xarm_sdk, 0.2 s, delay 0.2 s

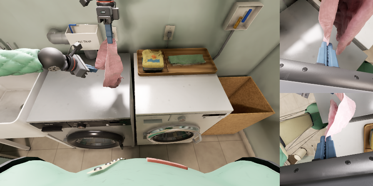R 624 130 385, -32 0 -95, 95 0 -32, 2. L 616 242 217, 47 -47 -75, -79 -60 -11, 2. Base. Head 0 56. Camera 135 6 723, 55 0 -83, 0 -100 0
right.set_servo_cartesian([624.5, 129.6, 384.6, -161.1, 0.0, 89.7])
right.set_gripper_position(13)
left.set_servo_cartesian([616.0, 242.4, 216.7, -171.6, -40.9, -58.2])
left.set_gripper_position(13)
base.move(0.0, 0.0, 0.0)
head.move(0.1, 56.0)

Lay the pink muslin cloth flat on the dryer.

right.set_servo_cartesian([625.2, 129.7, 375.7, -165.4, 0.1, 89.8])
right.set_gripper_position(1)
left.set_servo_cartesian([614.1, 266.2, 237.9, -171.6, -31.9, -65.1])
left.set_gripper_position(0)
base.move(0.1, 0.0, 0.0)
